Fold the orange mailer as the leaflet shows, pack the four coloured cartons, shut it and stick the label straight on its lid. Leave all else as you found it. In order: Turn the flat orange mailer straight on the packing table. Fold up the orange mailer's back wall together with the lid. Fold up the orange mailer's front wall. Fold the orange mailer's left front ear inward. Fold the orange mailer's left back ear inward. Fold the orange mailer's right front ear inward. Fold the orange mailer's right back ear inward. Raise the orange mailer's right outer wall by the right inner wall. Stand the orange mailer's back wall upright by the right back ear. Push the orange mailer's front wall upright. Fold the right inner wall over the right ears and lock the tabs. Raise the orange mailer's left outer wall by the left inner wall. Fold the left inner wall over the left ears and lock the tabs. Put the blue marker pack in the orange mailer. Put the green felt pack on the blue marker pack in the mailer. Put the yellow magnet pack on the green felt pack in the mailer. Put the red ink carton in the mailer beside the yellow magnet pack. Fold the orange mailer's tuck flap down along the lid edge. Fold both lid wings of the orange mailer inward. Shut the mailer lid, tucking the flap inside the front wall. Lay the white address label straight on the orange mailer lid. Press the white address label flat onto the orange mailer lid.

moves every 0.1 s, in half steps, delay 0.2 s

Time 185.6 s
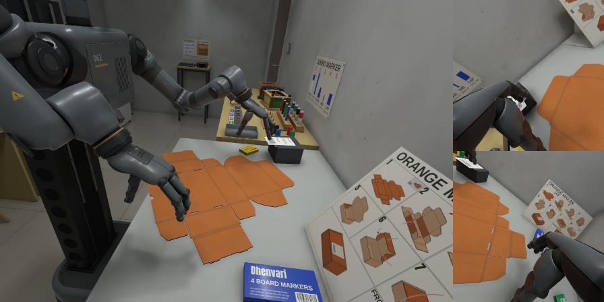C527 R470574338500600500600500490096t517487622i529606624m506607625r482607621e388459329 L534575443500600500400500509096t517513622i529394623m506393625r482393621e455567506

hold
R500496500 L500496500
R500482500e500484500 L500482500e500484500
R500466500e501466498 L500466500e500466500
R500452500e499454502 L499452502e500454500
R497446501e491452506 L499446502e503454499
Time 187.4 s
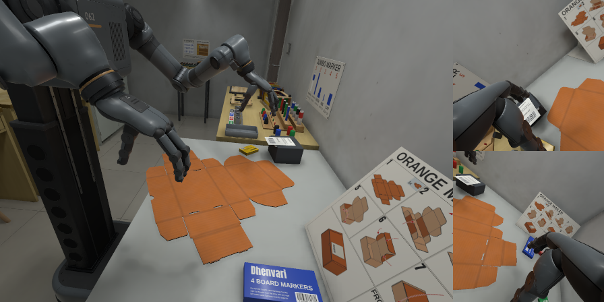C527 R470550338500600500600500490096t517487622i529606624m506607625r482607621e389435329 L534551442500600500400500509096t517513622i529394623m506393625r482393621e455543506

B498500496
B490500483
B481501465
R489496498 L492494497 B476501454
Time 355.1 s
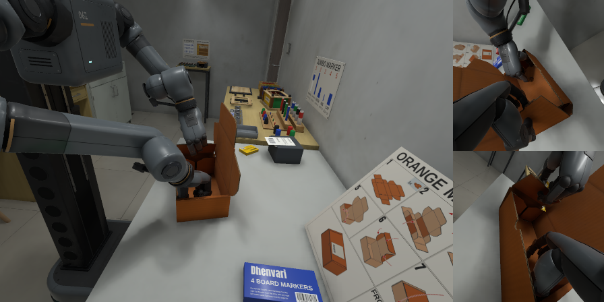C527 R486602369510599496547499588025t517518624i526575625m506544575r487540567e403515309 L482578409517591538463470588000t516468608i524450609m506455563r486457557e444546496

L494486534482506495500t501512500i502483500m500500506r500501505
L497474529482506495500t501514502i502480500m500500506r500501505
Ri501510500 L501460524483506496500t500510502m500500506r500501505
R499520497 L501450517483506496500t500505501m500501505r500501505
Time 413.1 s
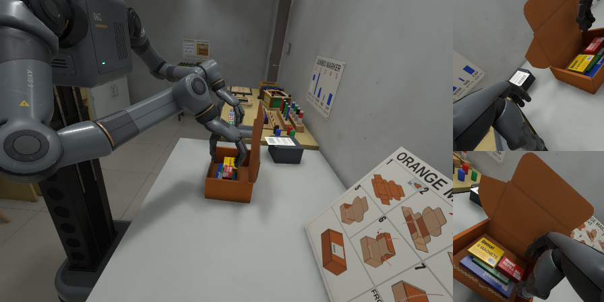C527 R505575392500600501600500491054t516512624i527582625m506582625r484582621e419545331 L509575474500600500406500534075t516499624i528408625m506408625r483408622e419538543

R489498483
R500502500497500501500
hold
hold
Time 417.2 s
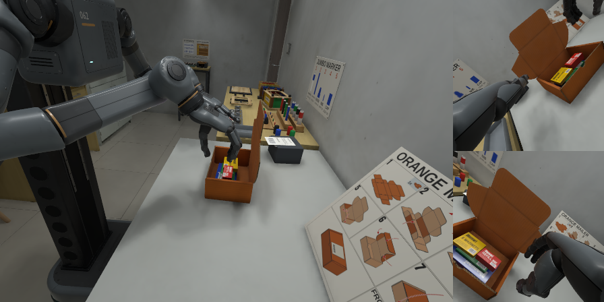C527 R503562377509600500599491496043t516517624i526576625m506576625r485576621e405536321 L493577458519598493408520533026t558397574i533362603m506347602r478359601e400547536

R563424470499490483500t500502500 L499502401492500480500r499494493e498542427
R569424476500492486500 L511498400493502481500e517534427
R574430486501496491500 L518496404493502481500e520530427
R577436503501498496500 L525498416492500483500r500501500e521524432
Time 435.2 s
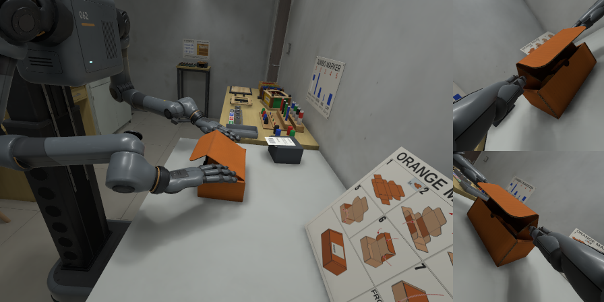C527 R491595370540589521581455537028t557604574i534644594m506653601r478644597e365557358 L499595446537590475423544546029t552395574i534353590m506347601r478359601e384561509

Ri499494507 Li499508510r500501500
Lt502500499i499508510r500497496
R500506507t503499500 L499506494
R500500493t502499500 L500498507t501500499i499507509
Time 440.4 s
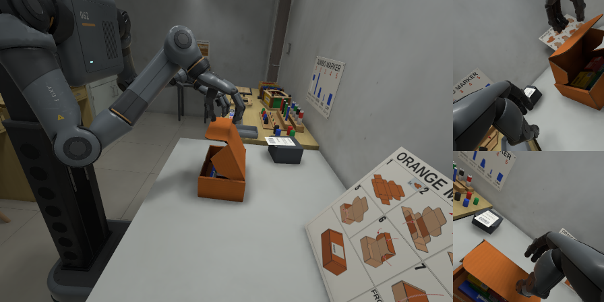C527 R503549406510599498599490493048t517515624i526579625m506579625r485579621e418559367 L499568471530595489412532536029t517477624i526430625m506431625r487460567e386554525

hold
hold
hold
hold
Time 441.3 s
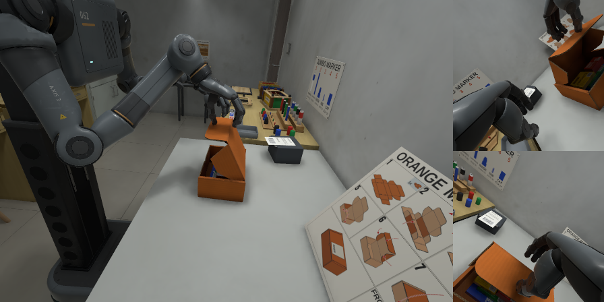C527 R504553409509600499599490491047t517515624i526578625m506579625r485579621e417559366 L499568471530595489412532536029t517476624i526430625m506431625r487459567e386554525

R513536499501500513500
R514532500501500520500e525490495
R513528499503500524500e538484487
R509516497502500516500e527488489
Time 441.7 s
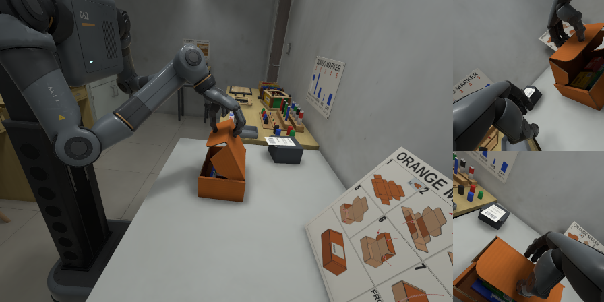C527 R505560409502600500600498490047t517515624i526578625m506579625r485579621e417559367 L499568471530595489412532536029t517476624i526430625m506431625r487459567e386554525

hold
R500502500500500500500
Rt500502500
hold
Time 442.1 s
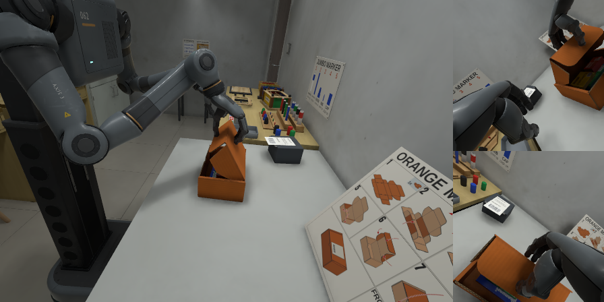C527 R507564409490600501599510490048t517514624i526578625m506579625r485579621e422557365 L499568471530595489412532536029t517476624i526431625m506431625r487459567e387555525

Rt500501500i500495500m500495500r500495500
hold
Ri500499500m500495500r500495500
Rt501507499i500499499m500500499r500497500
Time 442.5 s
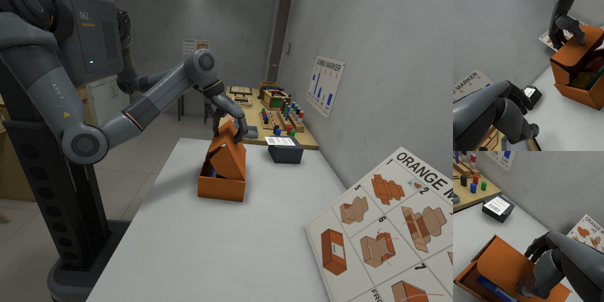C527 R507564409490600501599510490047t517514624i526577625m506577625r485576621e422557365 L499568471530595489412532536029t517476624i526431625m506431625r487459567e387555525

Rt501509499i500498499
Rt501510499m500500499
Rt500508499i500497500m500498500
Rr500498499
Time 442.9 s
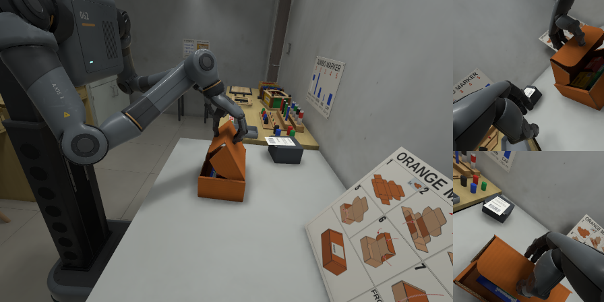C527 R507564409491600501599509490045t517515623i526576624m506577624r485574621e422557365 L499568471530595489412532536029t517476624i526431625m506431625r487459567e387555525

R498502499499500497500i500496500m500497500r500497499
R494504501500500493500
R489510502499500487500r500499500
R483514501498500482500t501506500r500499500
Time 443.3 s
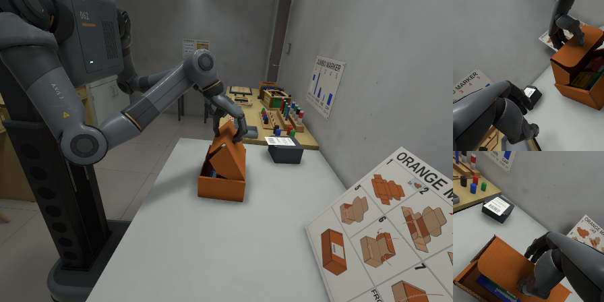C527 R506564409492600501599508491042t517517623i526575624m506576624r485573621e421557365 L499568471530595489412532536029t517476624i526431625m506431625r487459567e387555525

R480514501497500479500i500497500
R480516501498500477500
R482518502498502477500
R482520502498500477500t500506499i500496499m500497499r500498500
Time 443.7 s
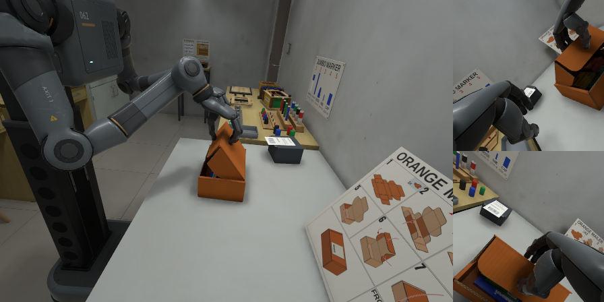C527 R503567409506600499599494491041t517518623i526575625m506575624r485573621e414559362 L499568471530595489412532536029t517476624i526431625m506431625r487459567e387555525

R482520502498500477500
R483522501498500477500
R484522502498500477500
R484524502497500476500
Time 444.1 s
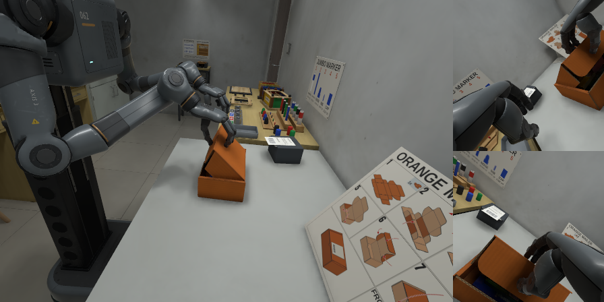C527 R500570410523597498597477490039t517518623i526574624m506575624r485572621e403561357 L499568471530595489412532536029t517476624i526431625m506431625r487459567e387555525

R487524501498500474500
R487524501499500476500
R487526501498500477500e467492481
R490528501498500477500
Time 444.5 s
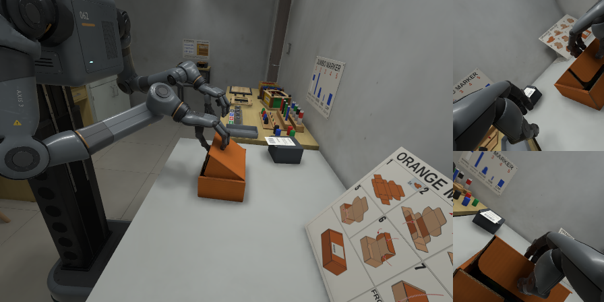C527 R498574410540592496591460491039t516519623i526574624m506574624r485572621e394560353 L499568471530595489412532536029t517476624i526431625m506431625r487459567e387555525

R492522502499500483500 L500500500
R496512502499500490500
R500506500
hold
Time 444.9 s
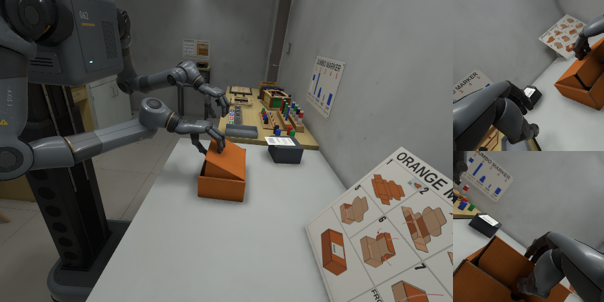C527 R496579410552585495585447492038t516519623i526573624m506574624r485572621e388559350 L499568471530595489412532536029t517476624i526431625m506431625r487459567e386554525

hold
R500498500502500511500t501504500i500498500m500499500
R497494501502500523500t500501500i500499500r500499500
R494496501503500528500t500499500i500501500m500501500r500501500
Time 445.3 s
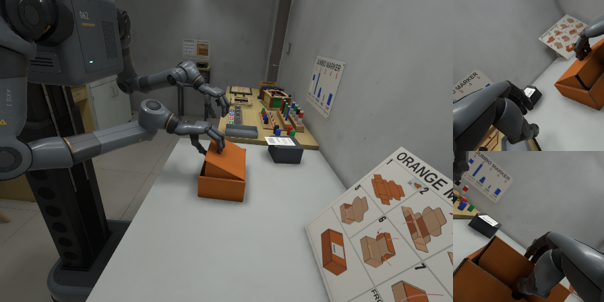C527 R496579410553585495585447492038t516519623i526573624m506574624r485572621e387559350 L499568471530595489412532536029t517476624i526431625m506431625r487459567e386554525

R492502502503500528500t500499500i500501500m500501500r500502500
R487508501502500530500t500497500i500502500m500502500r500503500
R487512501502502530500t500497500i500502500m500501500r500503500
R490512501503500528500t500493500i501506500m500504500r499508500
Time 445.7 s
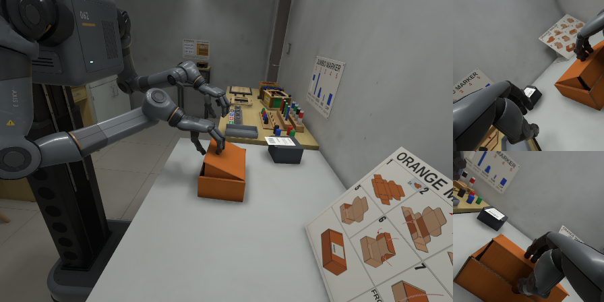C527 R494579410535594497593465491042t516518623i526576624m506577624r485573621e389560352 L499568471530595489412532536029t517476624i526431625m506431625r487459567e386554525

R490512501503500524500t500491500i501511500m500508500r499512500
R490512501502500518500i501509500m500508499e512502503
R492514502501500513500i500504500m500507500
R493514500500500507500
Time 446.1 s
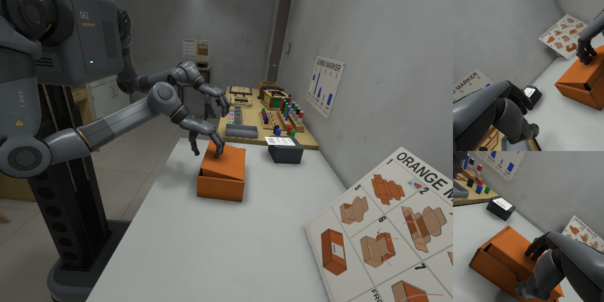C527 R491581411516599499598484491057t516510623i527584625m506585624r484583621e393561356 L499568471530595489412532536029t517476624i526431625m506431625r487459567e386554525

R493514500501500506500
R496510499
hold
Rm500498500
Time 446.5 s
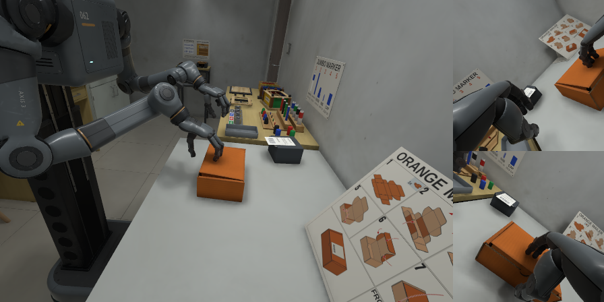C527 R489584411511599499599489491064t516508623i527586624m506591624r484587621e393561356 L499568471530595489412532536029t517476624i526431625m506431625r487459567e386555525

Rm500497501
hold
R500506500m500496501
R500510500m500495500
R500510500m500495500
R500508500m500495500
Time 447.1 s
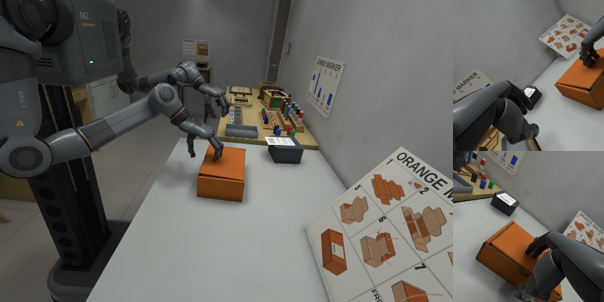C527 R489584411511599499599489491064t516507623i527586624m506590625r484587621e393561356 L499568471530595489412532536029t517476624i526431625m506431625r487459567e387555525

R500506500m500495500
R500508500
R500508500m500496500
R500506500
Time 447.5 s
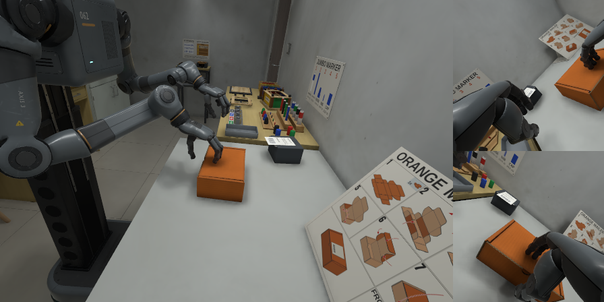C527 R489585411511599499599489491063t516507623i527586624m506587625r484587621e393561356 L499568471530595489412532536029t517476624i526431625m506431625r487459567e387555525

R498506499
hold
hold
hold
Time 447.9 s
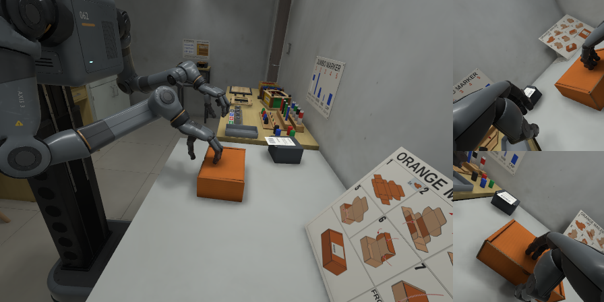C527 R489586411511599499599489491062t516507623i527586624m506586625r484587621e392561356 L499568471530595489412532536029t517476624i526431625m506431625r487459567e387554525

L502502494498504499500
L508508481497510498500
L517514463493518493500e514506493
Rm500497500 L524518446488524489500e519508486
L530520433482530483500e525508488
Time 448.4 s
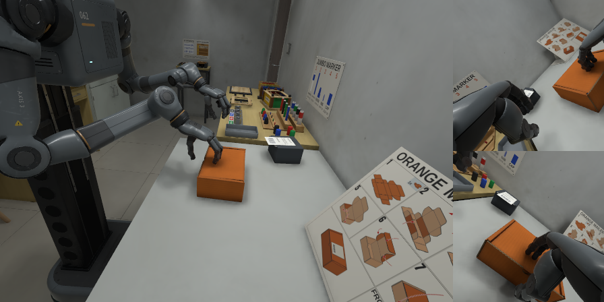C527 R489586411512599499599488491062t516507623i527586624m506586625r484587621e392561356 L500569469531594486415534540029t517476624i526431625m506431625r487459567e387554525

L536520423477532477500e532508488
Rm500498500 L543516421474528471500e538508487
L550512428470520466500e542508484
L557510439467510463500e544506484
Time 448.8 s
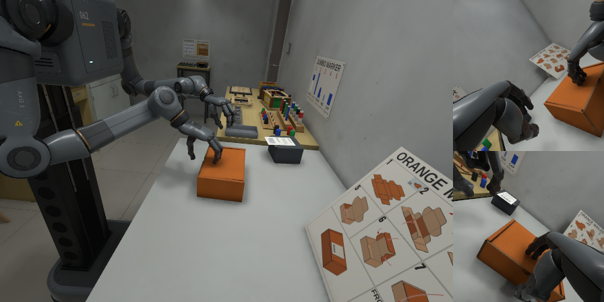C527 R489586411512599499599488491062t516507623i527586624m506586624r484587621e392561356 L507573453539586466431551551029t517476624i526431625m506431625r487459567e393556522

L564508454468498462500e547506480
L570510477471484464500e548504479
L573518498478472468500e547502480
Rm500497501 L573526517485462476500e545500479
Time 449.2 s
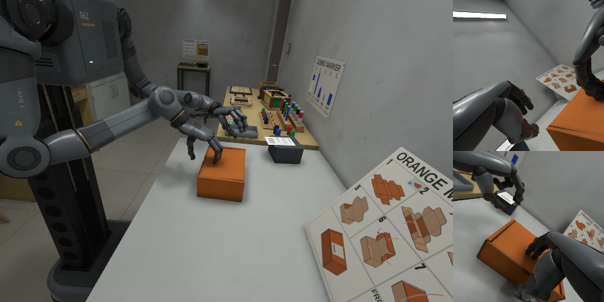C527 R489586411511599499599488491062t516507623i527586624m506587624r484587621e392561356 L520574441557563447451577540029t517476624i526431625m506431625r487459567e402558519

L566532531491458482500e539500480
L556538542497456491500e534498482
L545540544501458496500e527498482
L534534539504464498500e523500484
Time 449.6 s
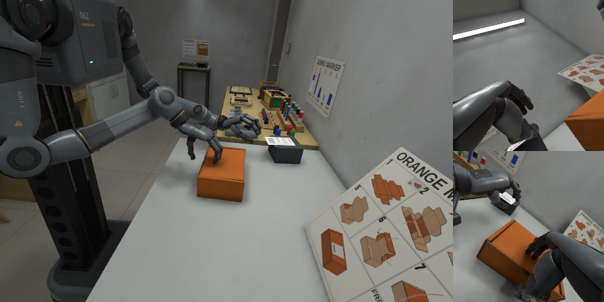C527 R489586411512599499599488491062t516507623i527586624m506586625r484587621e392561356 L537580447581546464456588516029t517476624i526431625m506431625r487459567e414557514

L522530532504472501500e515500488
L513518520503484502500e509500494
Rm500498500 L504508508502492501500e504500498
Le501500498
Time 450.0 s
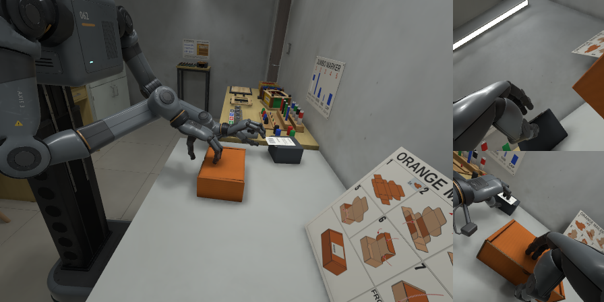C527 R489586411512599499599488491062t516507623i527586624m506586625r484587621e392561356 L543586454586547481454588509029t517476624i526431625m506431625r487459567e417557512

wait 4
Rm500498501
hold
L498498499
hold
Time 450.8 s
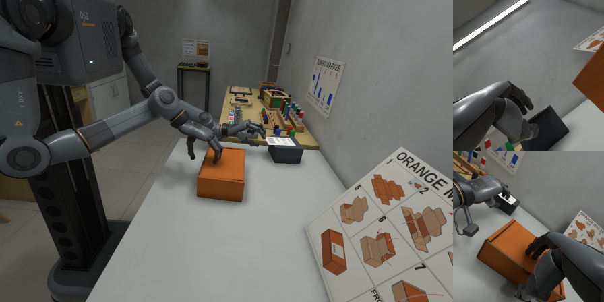C527 R489586411512599499599488491062t516507623i527586624m506586625r484587621e392561356 L543586455587547483454588508029t517476624i526431625m506431625r487459567e418557512

hold
hold
R502484494501498503500 L518502495
R504466486499492504500 L532504492
R512464467499482504500m500500499 L535502494502500501500
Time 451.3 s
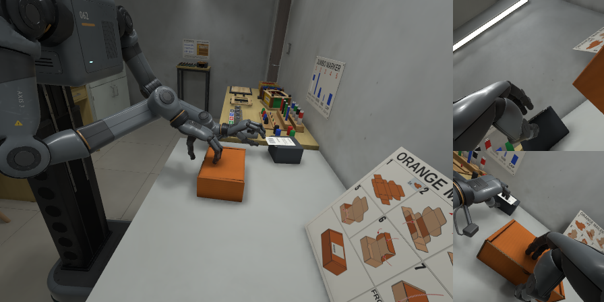C527 R489586411512599499599488491062t516507623i527586624m506586625r484587621e392561356 L543586455587547483454588508029t517476624i526431625m506431625r487459567e418557512

R514478449498472503500m500501499 L530500498
R515484441498466503500 L529498500
R515486441498464503500m500501500 L525498502
R517488442499464504500 L516500501
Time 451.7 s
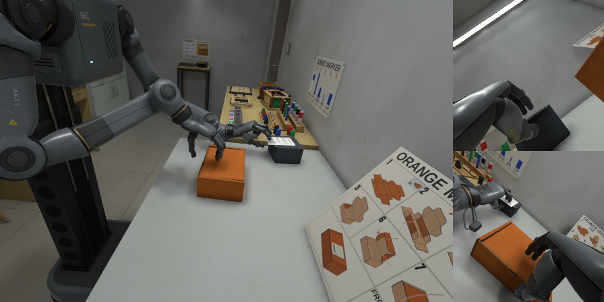C527 R491580404509600500600491503062t516507623i527586624m506585625r484587621e394559349 L550586454587547484453588509029t517476624i526431625m506431625r487459567e423556509

R517488442499464504500
R516488443498464503500
R515488441497464505500
R515488441498466506500
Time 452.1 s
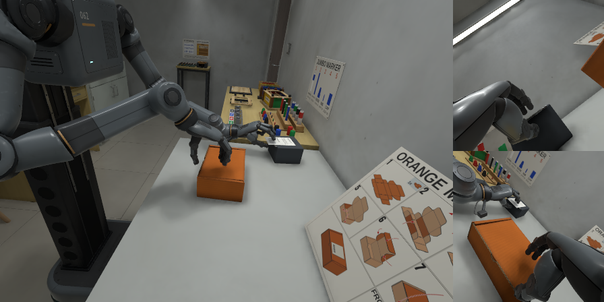C527 R494578392506600501595494530062t516507623i527586624m506586624r484587621e395551335 L553587454586548484453588509029t517476624i526431625m506431625r487459567e427555507

R515488441499466504500
R516490443499464504500
R517488442498464506500
R515488441497464505500
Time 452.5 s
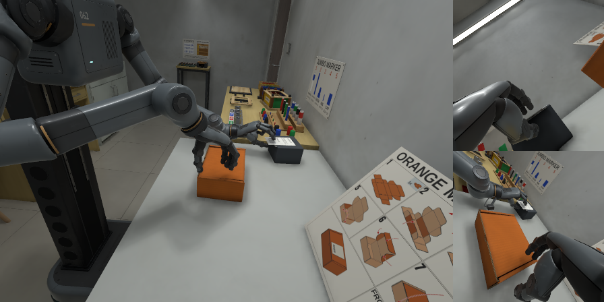C527 R498575379503600500585498553062t516507623i527586624m506586624r484587621e398540324 L553586454587547484453588509029t517476624i526431625m506431625r487459567e427555507

R515488445498466503500
R509492468501480503500
R502498489
hold
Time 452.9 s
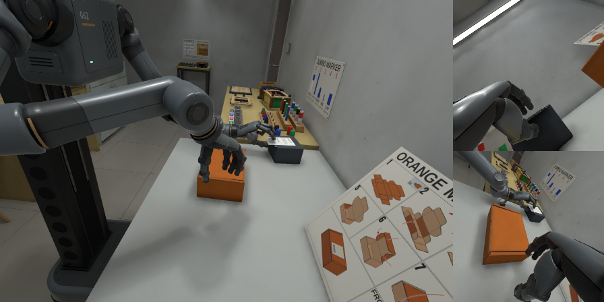C527 R501572366500600499568501574062t516507623i527586624m506586624r484587621e403531317 L553586454587547484453588509029t517476624i526431625m506431625r487459567e427555507

hold
hold
hold
R499500502
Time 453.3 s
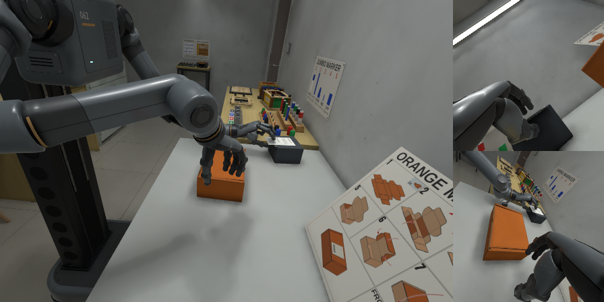C527 R502572365499600499566501575062t516507623i527586624m506586624r484587621e404530317 L553586454587547484453588509029t517476624i526431625m506431625r487459567e427555507

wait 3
Rt505502501i500504500m500501500
Rt532519500i502516498m500512501r500504500
Rt552544487i504537488m500528501r498520498
Rt550565468i505546478m500549490r496541489
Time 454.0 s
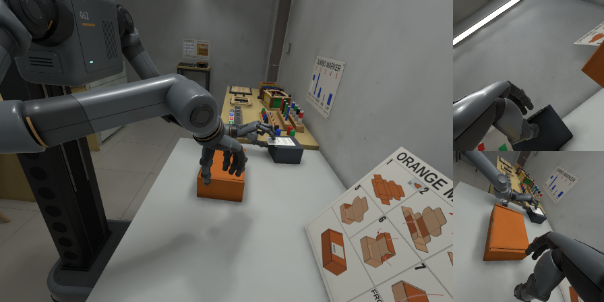C527 R501572365499600499566501575062t517508623i527586625m506586624r484587621e404530317 L553586454587547484453588509029t517476624i526431625m506431625r487459567e427555507

Rt519573455i504538476m500548481r495546481
Rt489558462m500536478r496535479
Rt481533479i501508492r498518486
Rt489511494i500502499m500506495
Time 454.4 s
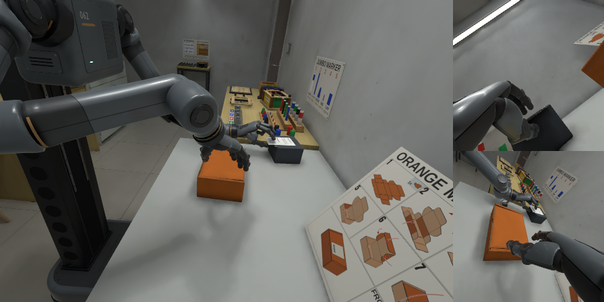C527 R501572365499600499566501575047t578570596i532633606m506633618r480625612e404530317 L553586454587547484453588509029t517476624i526431625m506431625r487459567e427555507

Rt497497506i499494506m500476516r501492507
Rt493489513i498481516m500420517r505446522
Rt485483516i498479516m500395479r509404498
Rt477482512i497477515m500420443r507409457
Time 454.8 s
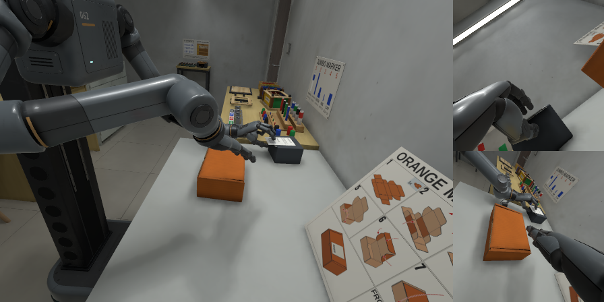C527 R501572365499600499566501575021t561599579i533638602m506636615r479637604e404530317 L553586454587547484453588509029t517476624i526431625m506431625r487459567e427555507

Rr503448443
Ri499492504
Rt497496502i500496502m500501493
Rt498498500r500501494
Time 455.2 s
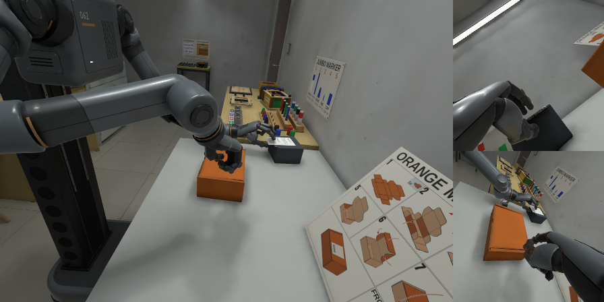C527 R501572365499600499566501575000t540582593i530614619m506540572r487537575e404530317 L553586454587547484453588509029t517476624i526431625m506431625r487459567e427555507

Rt498498501m500500499 Lt500495500i500505500m500505500
Rr500501497
Lt500495500i500505500m500505500
Lt500495500i500505500m500505500
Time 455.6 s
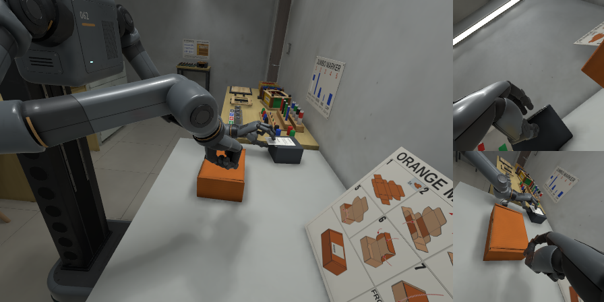C527 R501572365499600499566501575000t536578594i530610621m506541565r487537560e404530317 L553586454587547484453588509027t517475624i525431625m506431625r487459567e427555507

Lt500495500i500505500m500505500
Lt500495500i500505500m500505500
Lt500495500i500505500m500505500
Lt500495500i500505500m500505500
